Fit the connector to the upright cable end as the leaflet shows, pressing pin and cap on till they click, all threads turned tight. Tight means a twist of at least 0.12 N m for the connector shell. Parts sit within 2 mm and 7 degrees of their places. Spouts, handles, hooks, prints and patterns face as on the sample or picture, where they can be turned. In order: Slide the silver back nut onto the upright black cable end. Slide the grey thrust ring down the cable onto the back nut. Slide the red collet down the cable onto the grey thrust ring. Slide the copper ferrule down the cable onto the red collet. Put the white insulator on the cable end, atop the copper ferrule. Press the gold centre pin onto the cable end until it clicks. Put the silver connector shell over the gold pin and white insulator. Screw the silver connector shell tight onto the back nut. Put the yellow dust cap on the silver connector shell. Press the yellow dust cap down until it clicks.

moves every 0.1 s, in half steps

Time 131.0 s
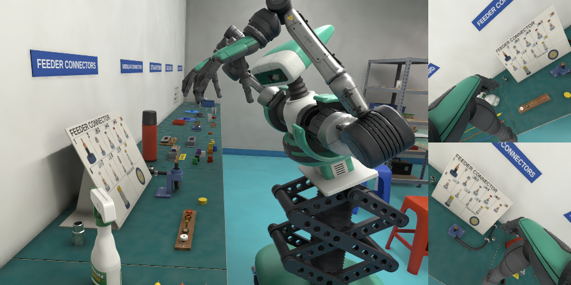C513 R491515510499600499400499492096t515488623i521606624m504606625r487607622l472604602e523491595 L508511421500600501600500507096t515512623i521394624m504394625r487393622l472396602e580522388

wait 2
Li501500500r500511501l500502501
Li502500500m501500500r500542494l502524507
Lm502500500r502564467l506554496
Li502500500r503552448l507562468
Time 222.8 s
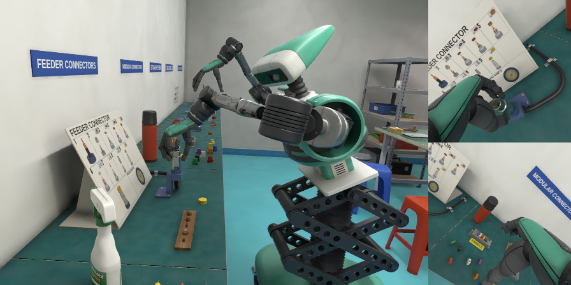C513 R493515585500600499400499493096t515488623i521606624m504606625r487607622l472604602e559520641 L475566480500600500600500499030t515476624i524431625m506431625r490459563l478460557e540518405

L500498503500388503500r500500502
L500496503500392503500r500500502
L503498502499426502500r500500502l501500501
Ll501500501
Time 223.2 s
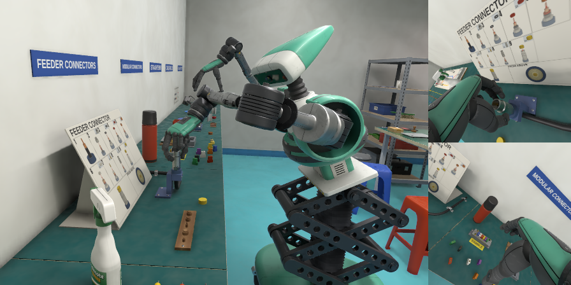C513 R493515585500600499400499493096t515488623i521606624m504606625r487607622l472604602e559520641 L474566481499600500576500565030t515476624i524431625m506431625r490459565l478461559e529514419

hold
hold
L500500500498502499500t500498500i500501500m500502500
L500500500498506499500t500495500i500504500m500504500
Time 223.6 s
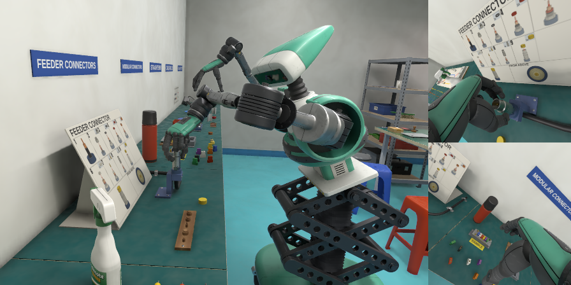C513 R493515585500600499400499493096t515488623i521606624m504606625r487607622l472604602e559520641 L475566481500600500576501565028t515475624i524431625m506432625r490459566l479461559e528514420

L500500500500512497500t500495500m500504500e507496490
L501498498501524498500t500495500i500504500m500504500
L500500497501556498500t500499500m500501500
L500500497500588497500t501489497i499504499m500504498r500500499e552512437
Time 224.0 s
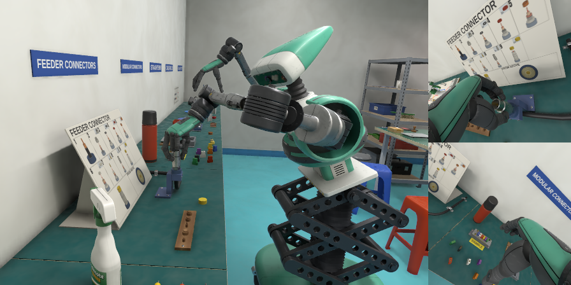C513 R493515585500600499400499493096t515488623i521606624m504606625r487607622l472604602e559521640 L475566481501600500588499548022t515472625i524435625m506435625r490459566l479461559e531515415

L500502497500606497500t502475491i498510497m500510496r500500497l500500498
L500502497500610497500t502466485i497514495m500514494
L498502496500610497500t501469487r500500497l501500497
L498502496501610498500i498515495m499514494r500500497e543524462
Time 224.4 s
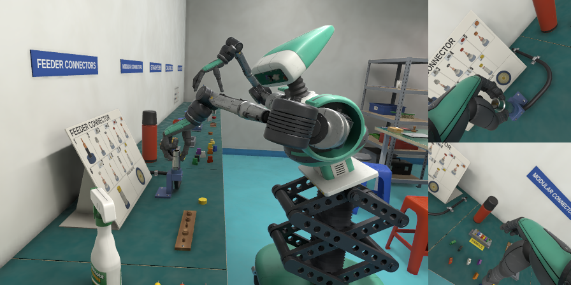C513 R494515585500600499400499493096t515488623i521606624m504606625r487607622l472604602e559520641 L475565481501600499594499466018t517469624i523436625m506436624r490459563l479460557e543520403

L497502498501610498500t500471488l501499498
L497502498501608498500t500473490i499513496m499512495r500500497l500500498
L498502499502608497500t499475491i498512496m500511496l500500498
L498502499502610497500t499477492i498511497m501509497r500500497l500500498
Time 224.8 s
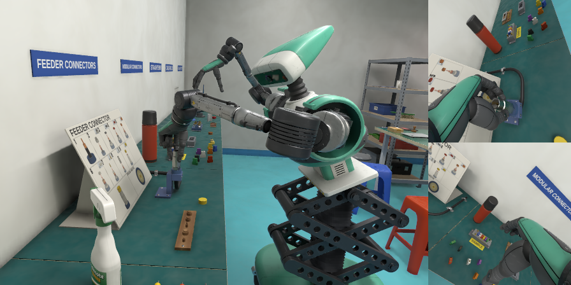C513 R494515585499600499400499493096t515488623i521606624m504606625r487607622l472604602e559521641 L474565480500600499545499411018t517469624i524436625m505437624r490459560l479460554e544524401

L500502500501612496500t498480493i498510497l500499498e447520541
L499502502500612497500t498481494i499509497m501508497r500499498l500499498
L499502502500612497500t498483494m500508497
L500502500501610496500t498483495i499508498r499499498l500499499e431506579
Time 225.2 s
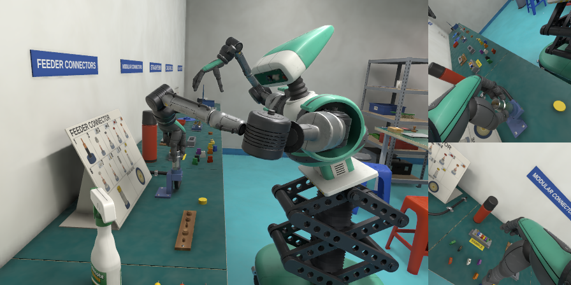C513 R494515585499600499400499493096t515488623i521606624m504606625r487607622l472604602e559520641 L474565480499600500469499405019t516470624i524437625m506436625r490459557l479459552e532528411

L502500501501610496500i498507498r499499499l500499499
L500500503500606497500t499482494i498508498
L500500503500572497500r500498499
L502500501498532499500
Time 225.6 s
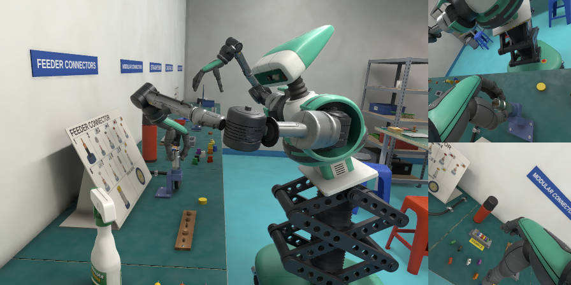C513 R493515585500600499400499493096t515488623i521606624m504606625r487607622l472604602e559520641 L474566480500600501421500439019t515470624i524436625m506436625r490457556l478458551e521528427

L502500501
hold
hold
hold
L502500501500496500500t499490497i499504499m500505498e501492496
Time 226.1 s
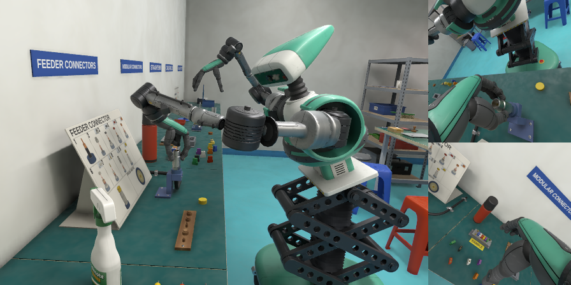C513 R493515585500600499400499493096t515488623i521606624m504606625r487607622l472604602e559520641 L474566480500600500420500440019t515470624i524437625m506436625r490457556l478458551e521528428

L502498501500486500500t500499500i500501500m500501500
L500500500499450502500t500501500i500499500m500499500
L500500500499412502500t500501500i500498500m500498500
L500500497502392501500t500501500i500497500m500497500e562502414
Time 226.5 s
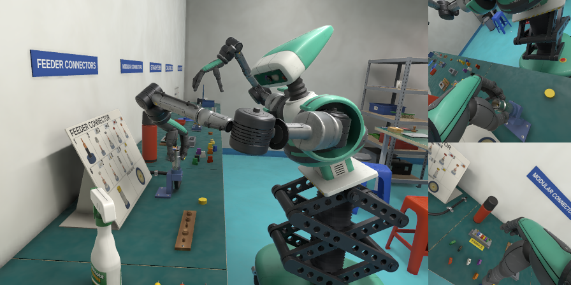C513 R493515585499600499400499493096t515488623i521606624m504606625r487607622l472604602e559521641 L474566480500600499453499412023t515473625i524435625m506435625r490457556l478458551e525528420

L500500497502388501500t500502500i500497500m500497500
L501500498500388503500t500503500i500497500m500497500
L501500498500388503500t500502500m500499500e571482435
L501500498501390506500t500502500m500499500r500500503l500500502
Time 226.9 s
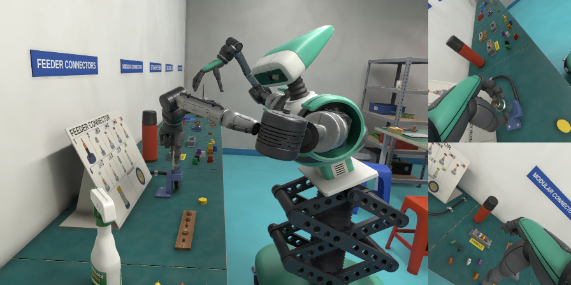C513 R493515585500600499400500493096t515488623i521606624m504606625r487607622l472604602e559520641 L474566480501600499520499402028t515475625i524432625m506432625r490457556l478458551e539526405

L498498499501392506500r500502506l500501504
L500498500502394504500r500504505l501503504
L500498500500394503500r500502505l501502505
L500498500500394503500r500499503l500500503e492470511
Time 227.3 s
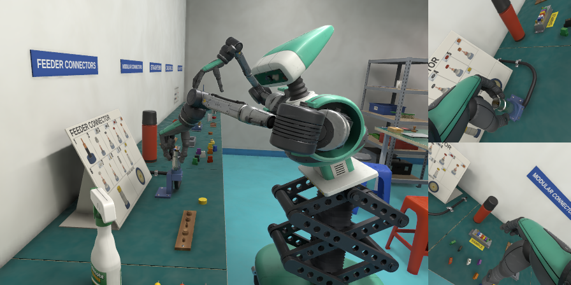C513 R494515585500600499400499493096t515488623i521606624m504606625r487607622l472604602e559520641 L475566480501600500581499441030t515476625i524431625m506431625r490460562l479461556e546522400

L500498500500390503500r500499503l500500503
L500498500499388504500r500500502
L500496503499386504500e439466562
L502496504499386504500r500501501l500500501
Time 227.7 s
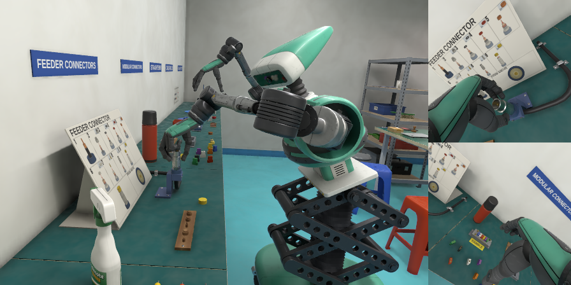C513 R494515585499600499400499493096t515488623i521606624m504606625r487607622l472604602e559521640 L475566481500600501597500525030t515476625i524431625m506431625r490459565l478461559e538516408

L502496501500388503500r500501501e434472585
L502498501499418502500
L502498501497460500500l501500501
hold
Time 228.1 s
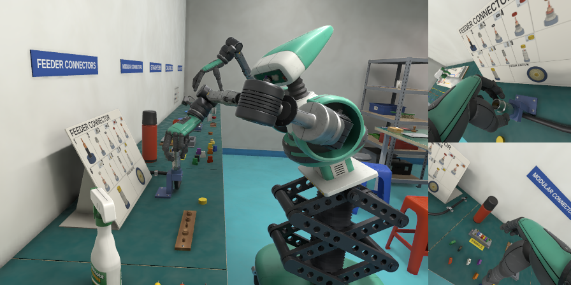C513 R493515585500600499400499493096t515488623i521606624m504606625r487607622l472604602e559521640 L475566481499600500575501566030t515476625i524431625m506431625r490460566l479461560e528512420

L501500498
Lt500498500
L501500498500502497500t500494500i500504500m500504500
L500500500501506498500
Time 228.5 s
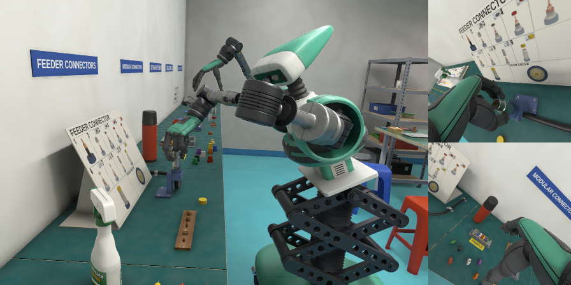C513 R493515585500600499400499493096t515488623i521606624m504606625r487607622l472604602e559521640 L475566481500600500576500566027t515474625i524432625m506432625r490460566l479461560e528512420

L500500500500512500500t500495500i500504500m500504500
L500500500500518500500t500498499i499500500m501500500
L500500497498546499500t501487496i499504498m500504498r500499499l500500499
L500502497500580497500t502476491i499510497m500509496r500500497l500500497e547512440
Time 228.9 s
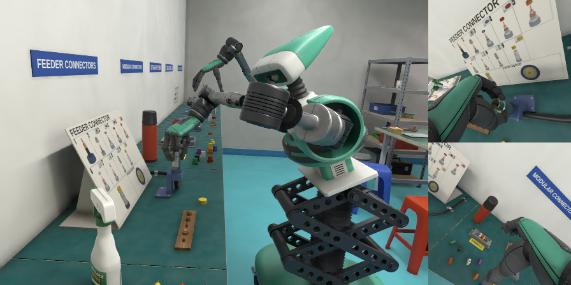C513 R493515585500600499400499493096t515488623i521606624m504606625r487607622l472604602e559521640 L475566481501600499589500545020t516471624i523436625m506435624r490460565l479461559e531513416

L500502497500602497500t503467486i498515495m499514494
L498500496500608497500t503465484i498516495m499515494r500500497
L496502495500608497500t503466485r500500497l501500498e557530443
L496502495500608497500t502467486l501499498
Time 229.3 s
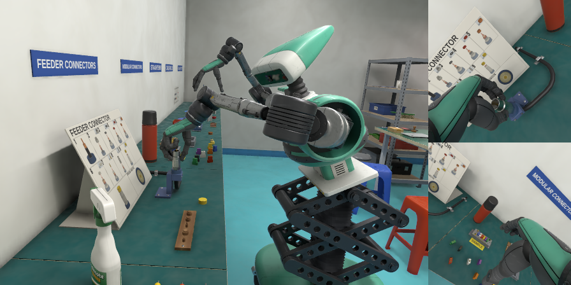C513 R494515585499600499400499493096t515488623i521606624m504606625r487607622l472604602e559520641 L475566481501600499598499481017t516469624i524437625m505437624r490460562l479461557e542518404

L498502496501606498500t502469487i498514496m500513495r500500497l501499498
L498502496502604497500t501472489i498512496m500511496r500500497l500500498
L497502498502602497500t500477492i498510497m501509497l500500498
L498504499502604497500t499480493i498509497m501508497r500499497l500500498e472520517
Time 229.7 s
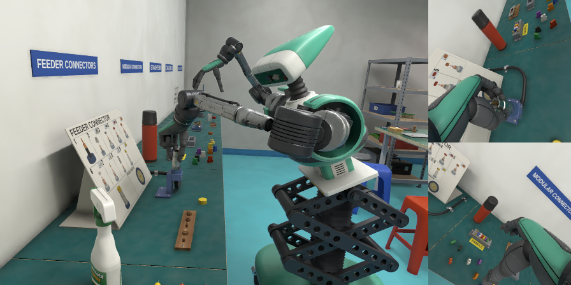C513 R494515585499600499400499493096t515488623i521606624m504606625r487607622l472604602e559520641 L474565480500600499553499415018t517469624i524436625m506436625r490460559l479460553e545524401

L500502500501606498500t498483494i498508497m500506497l500499498
L500502500500608497500t498484495i499507498
L499502502500610497500i499508498r499499499l500499499e433514560
L499502502501612496500t499479493i499511497m500510497r499499499l500499499
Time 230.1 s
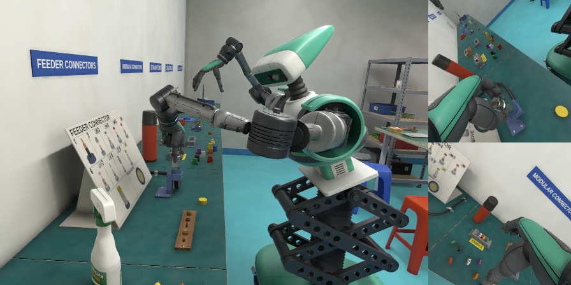C513 R494515585499600499400499493096t515488623i521606624m504606625r487607622l472604602e559520641 L474565480499600500481500402019t516469624i524436625m506436624r490459557l478459552e534527409

L500500503500612497500t500475491i498512496m500511496r499498499
L500500503500612497500e435498591
L500500503500594497500t500476491
L500500503500554497500t500477491i498511497
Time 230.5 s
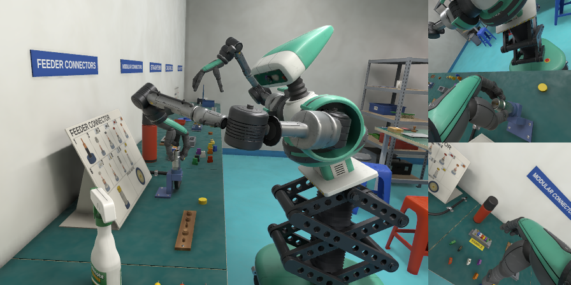C513 R493515585500600499400499493096t515488623i521606624m504606625r487607622l472604602e559521640 L474566480500600501423500437018t515469624i524436625m506436624r490457556l478458551e522527425

L500500503498520499500
hold
hold
L502500501498496499500t500486496i499506498m500506498
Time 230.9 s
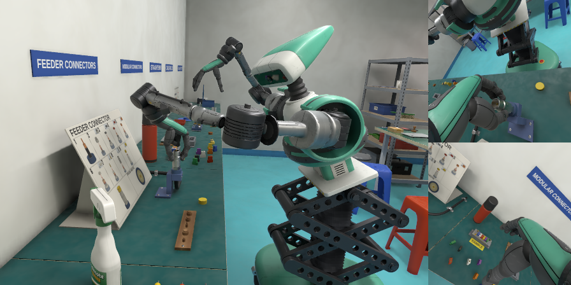C513 R494515585499600499400499493096t515488623i521606624m504606625r487607622l472604602e559521640 L474566480500600500420500440018t515469624i524436625m506436624r490457556l478458551e521527428

L502500501500486500500t500498500i500501500m500501500
L502500501499450502500t500501500i500499500m500499500e524500458
L500500500500414503500t500501500i500498500m500498500
L500500497500392503500t500501499i500497500m500497500e563498412
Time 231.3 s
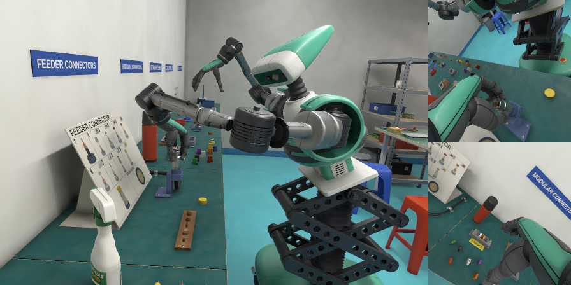C513 R493515585500600499400499493096t515488623i521606624m504606625r487607622l472604602e559520641 L474566480500600499452499412023t515472624i524434625m506434624r490457556l478458551e525527420

L500502497502388501500t500501500i500497500m500497500
L501500498500388503500t501502500i500497500
L500498500502388504500m500499500e569484437
L500496500502390504500t500502500i500499500r500502503l500500503
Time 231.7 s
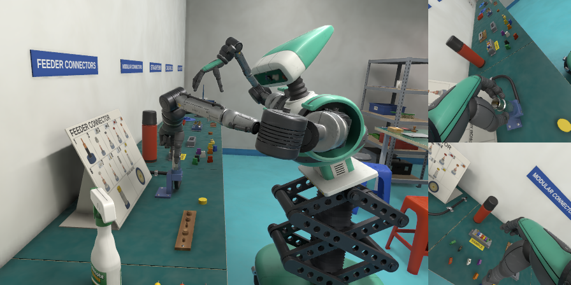C513 R493515585500600499400499493096t515488623i521606624m504606625r487607622l472604602e559520641 L474566480501600499529499404027t516474624i524431625m506432624r490457556l478458551e539526405

L501498498502394504500r500502506l501502505
L501500498500396503500m501499501r500501504l500501503
L500498500500398503500t500501500r500500503l501502505e514472495
L499496502499396504500r500500502
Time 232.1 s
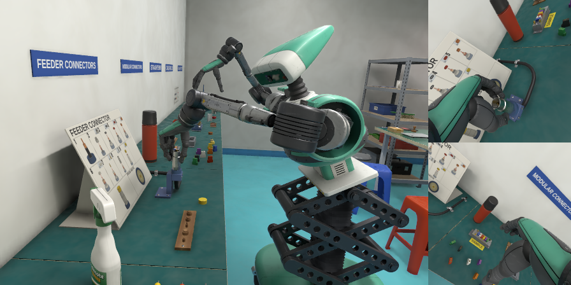C513 R493515585500600499400500493096t515488623i521606624m504606625r487607622l472604602e559520641 L475566480501600500585499447029t515475624i524431625m507431625r490459561l478460557e546521400

L500496500499394504500e476464525
L502496501501390506500r500500502l500500502
L500496503502388504500r500500502
L500498503500388503500r500500502e433470573
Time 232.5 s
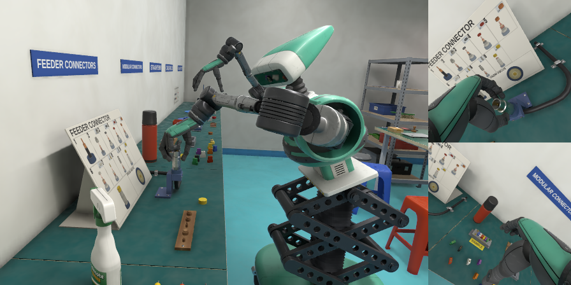C513 R494515585499600499400499493096t515488623i521606624m504606625r487607622l472604602e559521640 L475566481500600501598500521029t515475624i524431625m507431625r490459564l478461559e539515407

L500498503499388502500r500500502
L502498501499410502500e447478575
L503498502497452500500
hold
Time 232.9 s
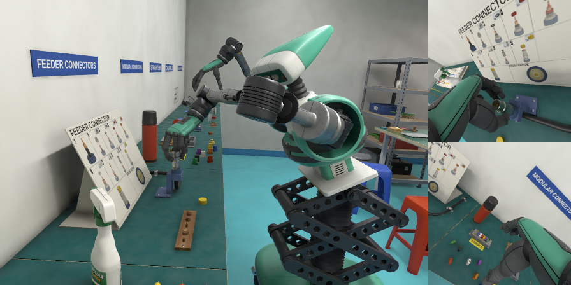C513 R493515585499600499400499493096t515488623i521606624m504606625r487607622l472604602e559520640 L475566481499600500575500566029t515475624i524431625m507431625r490459565l478461559e529510420

hold
hold
L500500500500504500500t500496500i500504500m500505500
L500498500500506500500
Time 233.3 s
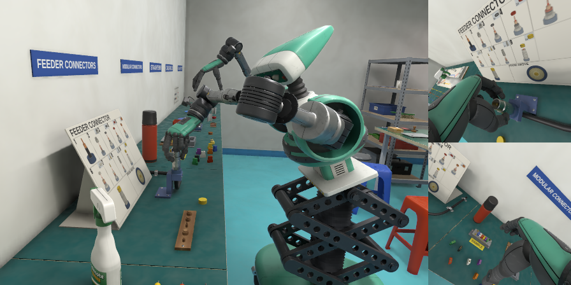C513 R493515585500600499400499493096t515488623i521606624m504606625r487607622l472604602e559521640 L475566481500600500577500564026t515474624i524433625m507433626r490459566l478461559e529510420

L500498500500512500500t500496500i500504500m500506500
L500500500501524498500t499500500i499500500m500501500
L500502497500556497500t501485496i499506498m499507497r500500499l501500499
L498502496500588497500t503470489i498513496m499514494r500500497l501500497e552516434
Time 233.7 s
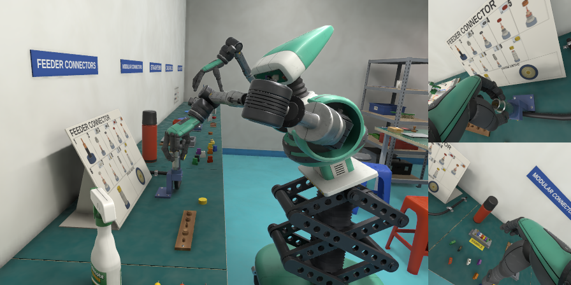C513 R493515585500600499400499493096t515488623i521606624m504606625r487607622l472604602e559521641 L475566481501600500591500541020t516471624i523436625m506437625r490459565l479461559e532512416

L500500497500606497500t504464484i498517494m499517492
L498500496500610497500t503466485i498515495m499515493r500500497
L498502496500608497500t502467486i498516495m499515493r500500497l501500498
L498502496501606498500t500471488i498514495m500513494l501499498e540530463
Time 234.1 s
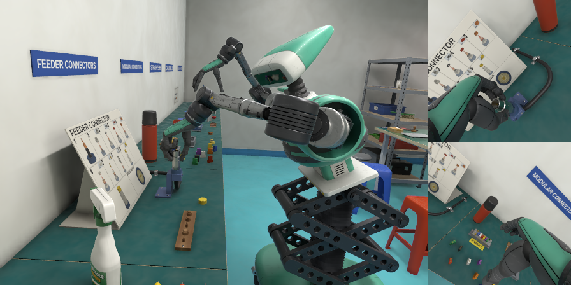C513 R494515585499600499400499493096t515488623i521606624m504606625r487607622l472604602e559521641 L475566481501600499594499466017t518470624i524437625m505438624r490459561l479460556e543518403

L498502496501604498500t499474490i497513496m501512495r500500497l500500498
L498502499502602497500t498478492i497510497m501510496l500500498
L498502499501602496500t497481494i498509498m500508497r500499497l500500498
L500502500501604496500t496483495i499508498m500507498l500499498e467520520
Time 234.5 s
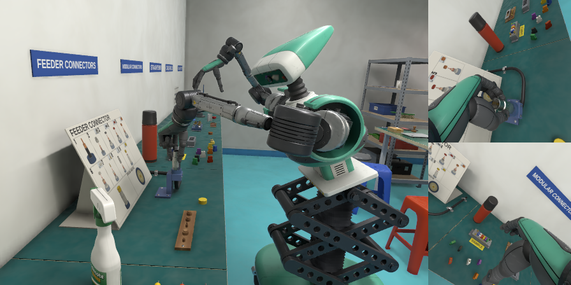C513 R494515585499600499400499493096t515488623i521606624m504606625r487607622l472604602e559521641 L474565480500600499549499413018t518470624i524436625m506437625r490459558l479460553e544523401

L500502500500608497500t496485495r500499498l500499498
L500502500502610497500t497486496i499507498m500507498r500499498
L500502500501612496500t498487496m500507497l500499499e433514563
L500502500500612497500r500499499l500499499
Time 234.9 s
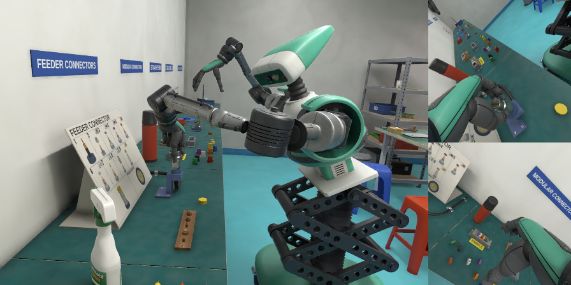C513 R494515585499600499400499493096t515488623i521606624m504606625r487607622l472604602e559521640 L474565480500600500484500401019t516470624i524436625m506437625r490458556l478459552e533526410

L502502501500610497500r499499499
L502500501498610496500t498485496e439498592
L500500503498584496500t499484495i498508497m500508497
L500500503497542498500t499483494
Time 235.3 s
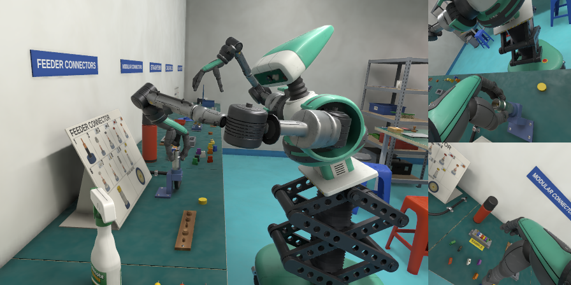C513 R493515585499600499400499493096t515488623i521606624m504606625r487607622l472604602e559520640 L474566481500600500421500438019t515471624i524437625m507437625r489457556l478458551e522526426

L500500500498512499500
Lt500481494m499509497
Lt500483495m499508497
L502500501500498500500t500492498i500504499m500504499
L502500501500494500500t500501500i500501500m501500500
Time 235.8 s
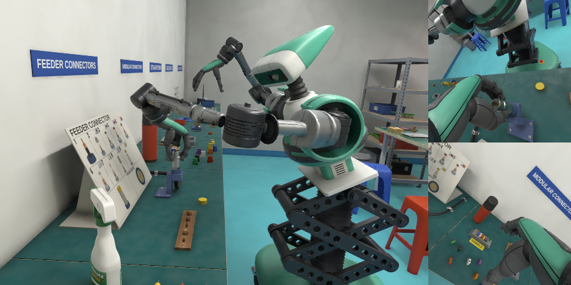C513 R494515585500600499400499493096t515488623i521606624m504606625r487607622l472604602e559520641 L474566480500600500420500440019t515471624i524437625m506437625r489457556l478458551e521527427

L500500500500466500500t500501500i500499500m501499500
L498500499499426502500t500501500i500498500m500498500e535500439
L500500497500398503500t500501500i500497500m500498500
L500500497500388503500t500502500i500497500m500497500e569494411
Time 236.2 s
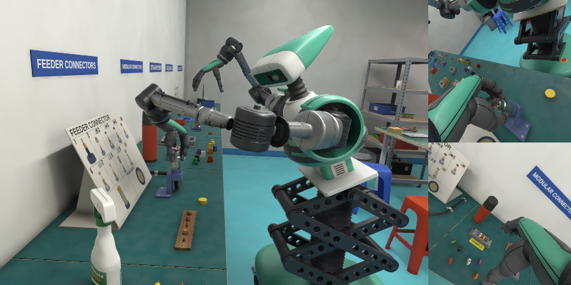C513 R493515585500600499400500493096t515488623i521606624m504606625r487607622l472604602e559521641 L474566480500600499454499411024t515473624i524434625m507434625r489457556l478458551e527527417

L501498498500386503500i499497500
L501498498500386503500i499499500
L501498498502390504500t500501500m500499500r500500501l500500501e565480446
L501500498502394504500r500501504l501502503
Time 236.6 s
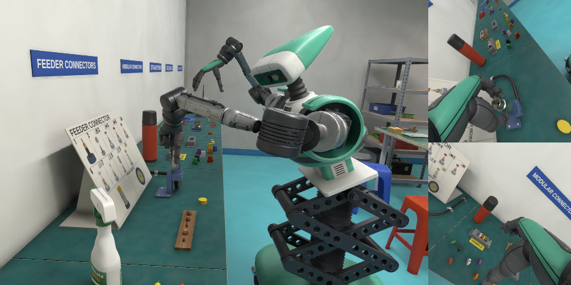C513 R494515585500600499400499493096t515488623i521606624m504606625r487607622l472604602e559521640 L474566480501600499531499405028t515475624i523432625m507432625r489457556l478458551e541524403

L500498500501396506500i501500500r500501503l500501503
L500498500500398503500
L500498500502396504500r500500502l500500502e505468504
L500498500502394504500i500499500m499499500
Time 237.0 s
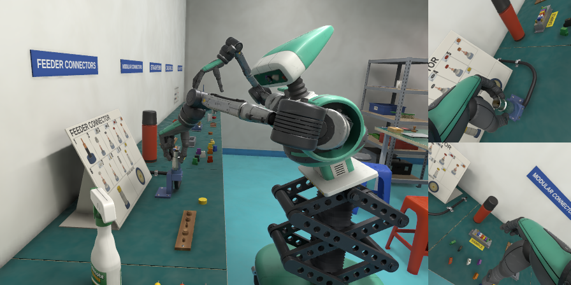C513 R494515585500600499400499493096t515488623i521606624m504606625r487607622l472604602e559521640 L474566480501600500581499441028t515475624i524432625m507432625r490458559l478459554e546519401

L500496503501392506500
L500496503500390503500r500500502l501502503e446464552
L500498503500388503500
L500498503499388502500r500500502l501501503
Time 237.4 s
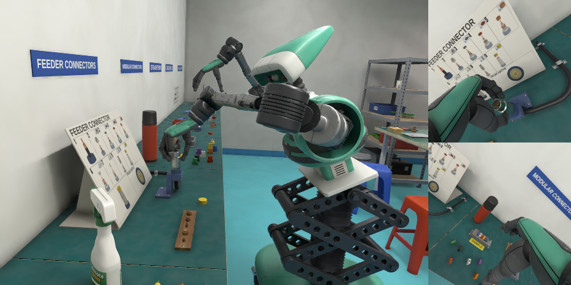C513 R494515585500600499400499493096t515488623i521606624m504606625r487607622l472604602e559521640 L475566481500600501597500523029t515475624i524431625m506431625r490459562l478461557e537512410

L503498502499398502500r500500502e439476582
L503498502499434502500r500500502
Lr500500502l500500501
hold
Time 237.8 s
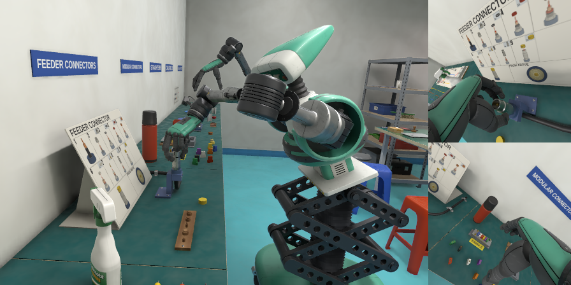C513 R494515585499600499400499493096t515488623i521606624m504606625r487607622l472604602e559520641 L475566481499600500575500566029t515475624i524431625m506431625r490459564l478461559e529509421

Lr500501501
Lt500497500i500502500m500503500r500501501
L500498500498502499500t500495500i500504500m500505500r500501501
L500498500498504499500
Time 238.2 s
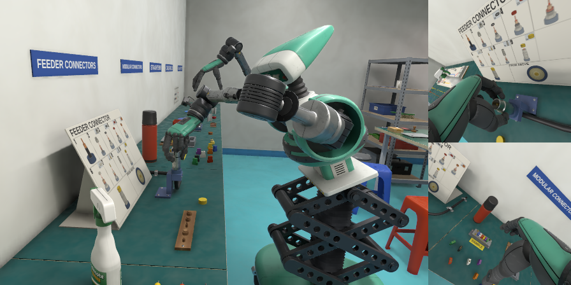C513 R493515585500600499400499493096t515488623i521606624m504606625r487607622l472604602e559520641 L475566481500600500576500566027t515474624i524432625m506432625r490459565l478461559e529509421

L500500500500510500500t500501500i500504500m500505500
L500500500500516500500i500504500m500505500
L501500498500524500500m501500500
L501500498501538498500i500504500m500499500
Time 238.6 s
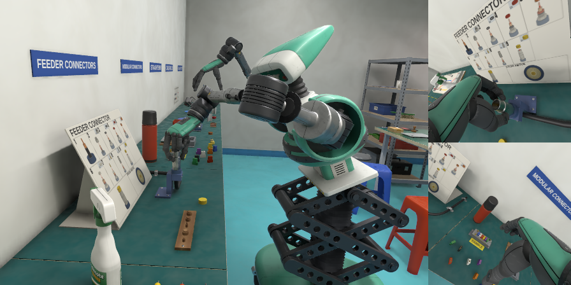C513 R493515585500600499400499493096t515488623i521606624m504606625r487607622l472604602e559520641 L475566481500600500582500557023t515475624i524437625m506437626r490460566l478461559e531510418

L501500498500562497500t501491498i499502499m500504498
L500502497500582497500t502479494i498508497m499511496r500500497l501499498e548516439
L500502497500592497500t502473491i498511496m499513495
L500500497500594497500t502472490i498513496m500513495r500500497l501499497
